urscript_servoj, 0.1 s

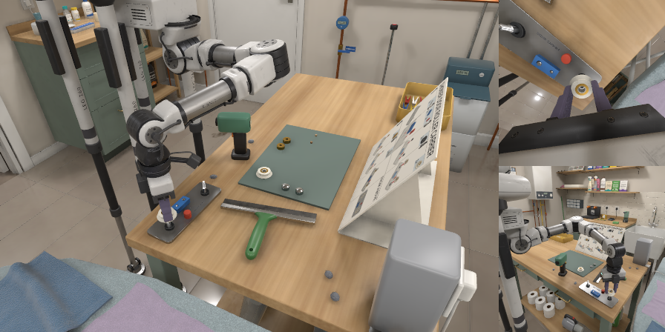R joints 8 99 96 106 83 82 16, 478 -429 66, 0 0 -100, 78 -63 0, 36. Torso joints 663. Base. Camera 964 -861 628, -41 70 -58, 88 48 -3
servoj([0.1470, 1.7285, 1.6757, 1.8470, 1.4472, 1.4257, 0.2709])
rq_move(173)
set_torso([0.663])
set_base([0.000, 0.000, 0.0000])

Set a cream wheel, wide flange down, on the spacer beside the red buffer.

servoj([0.1483, 1.7210, 1.6855, 1.8474, 1.4572, 1.4178, 0.2694])
rq_move(254)
set_base([0.000, 0.000, -0.0001])
